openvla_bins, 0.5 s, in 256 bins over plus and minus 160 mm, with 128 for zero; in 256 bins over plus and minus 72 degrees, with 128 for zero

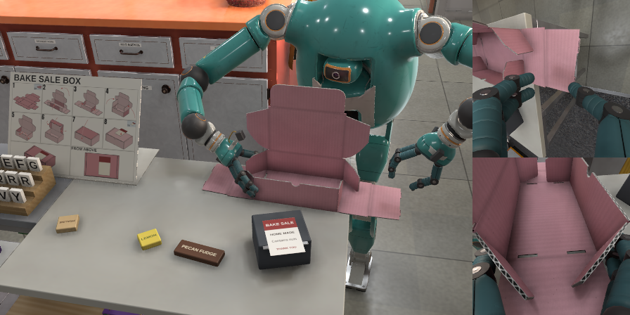R 72 52 1383, 81 59 2, -35 49 -80, 126, tips 0 -77 143, 12 81 141, -12 77 144. L 419 51 1236, -46 63 63, 83 56 3, 46, tips 0 32 145, 12 -30 147, -12 -31 147. Base. Camera 1600, -5 -83 -55

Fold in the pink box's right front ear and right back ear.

128 128 128 128 128 128 250 128 128 128 128 128 128 128 128 128 121 133 140 152 99 108 92 128 128 128 128 128 128 128 128 128 128 128 128
